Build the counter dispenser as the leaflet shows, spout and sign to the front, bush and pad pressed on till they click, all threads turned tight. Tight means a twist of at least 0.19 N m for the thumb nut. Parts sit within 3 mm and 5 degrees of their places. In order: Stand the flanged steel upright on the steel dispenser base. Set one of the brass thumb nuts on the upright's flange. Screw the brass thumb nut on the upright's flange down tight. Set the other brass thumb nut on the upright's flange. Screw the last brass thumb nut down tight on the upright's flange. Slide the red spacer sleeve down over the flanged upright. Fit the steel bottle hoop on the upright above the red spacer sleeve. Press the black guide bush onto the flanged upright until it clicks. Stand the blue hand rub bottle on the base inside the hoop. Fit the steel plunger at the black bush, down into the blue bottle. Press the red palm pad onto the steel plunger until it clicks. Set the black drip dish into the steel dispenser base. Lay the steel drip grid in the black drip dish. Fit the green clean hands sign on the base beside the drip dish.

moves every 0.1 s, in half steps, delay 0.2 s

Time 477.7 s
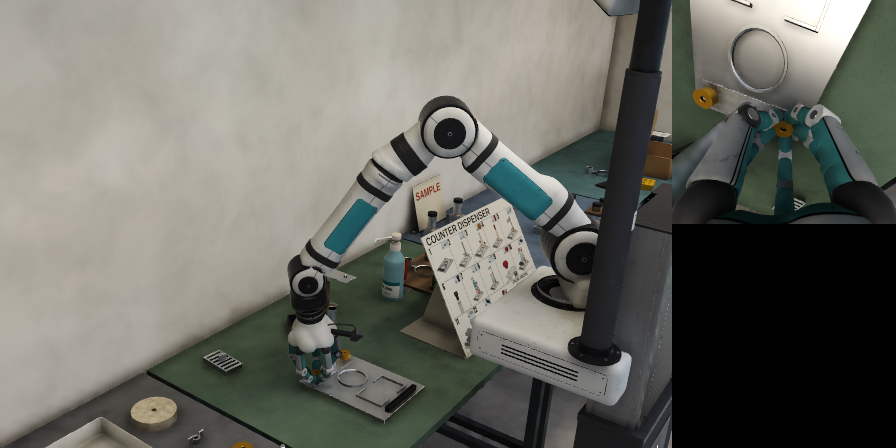C522 R496731601510599513405514472018t500484647i514494646m512512646r491516646l482496646e553591591

R502500501502516501500
R502500501502512501500i477512482m478482482r513475482l528502482
R502500501502508501500
hold
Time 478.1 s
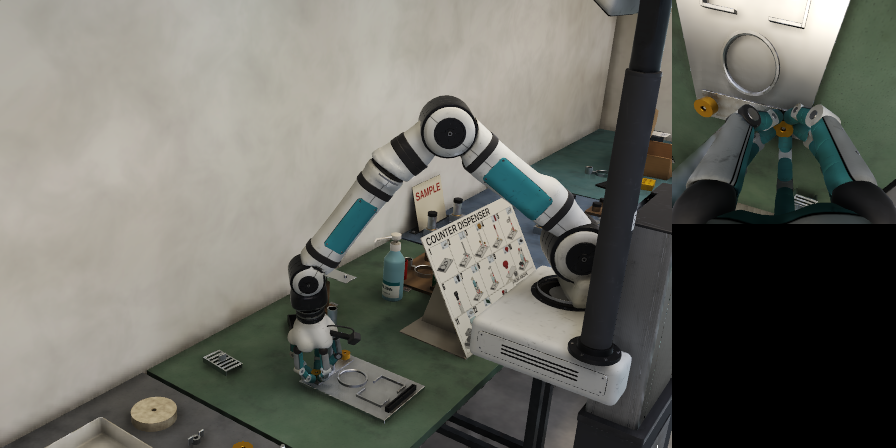C522 R496731601510599513402512484018t500484647i514494646m512512646r491516646l482496646e553591591

Rm477483482r512475483
hold
Rt500511494i488507492m489490492r506486492l513505492
Rt500499500i500499500m500499500r501500500l499503500
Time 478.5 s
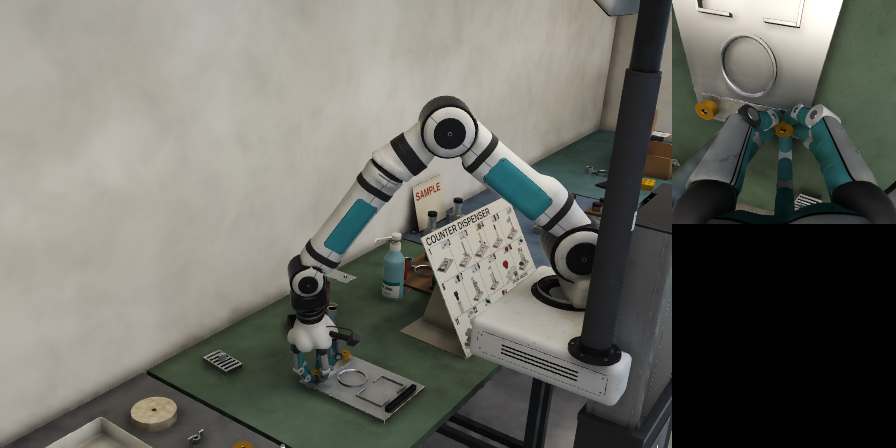C522 R496731601510599513402512487018t500484647i514494646m512512646r491516646l484491646e553591591

R502500501i501500500m501500500l498503500
Rt500499500r500500499l498502500
Ri500500499m500501499r500500499
Rt500499499i500500499r499500499l499501499
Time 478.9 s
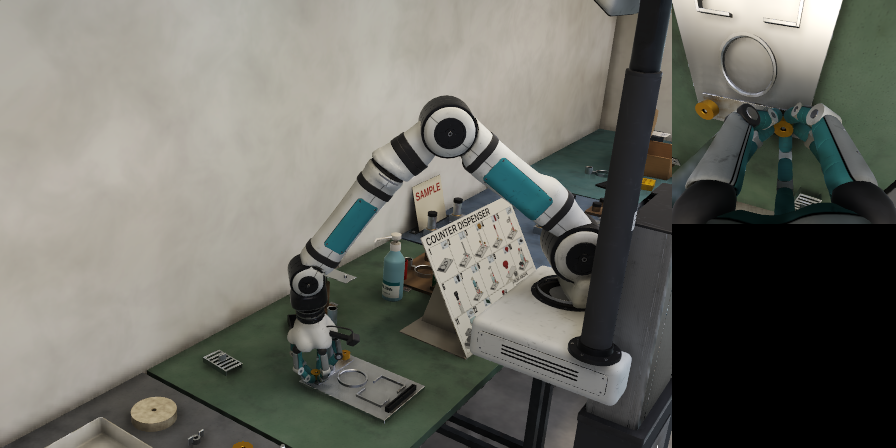C522 R496731601510599513402512487022t500482647i516493646m513513647r490518647l482491647e553591591

Rt500495500i504499500m502504500r497503500l495500500
Rt500490499i510498500m504509500r493506500l490499500
Rt500493500i509499501m503509500r494505500l492499500
Ri506500501m501505500r497502500l497499500
Rr500499500l501500500
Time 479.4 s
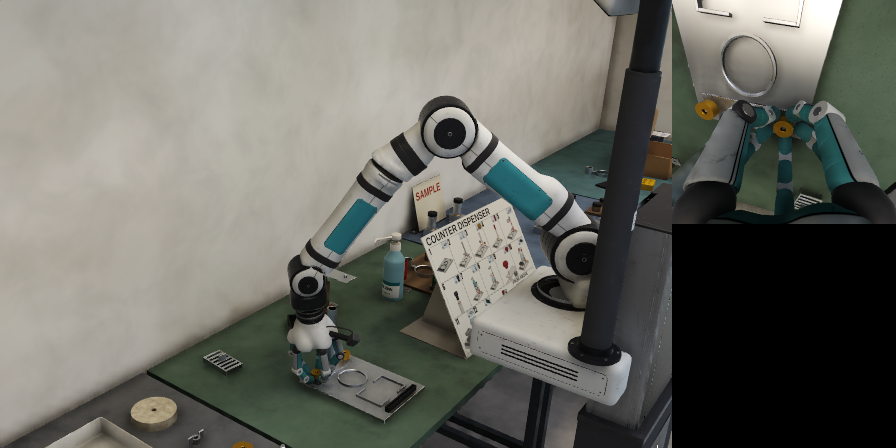C522 R495731601510599514401512488031t500477647i520492646m515517646r487520647l477492646e553591591

hold
hold
hold
R502500501497460495500t500504500i497501500m498498500r502497500l502501500
R502500501492426491500t500506500i495501500m497497500r503496500l504501500
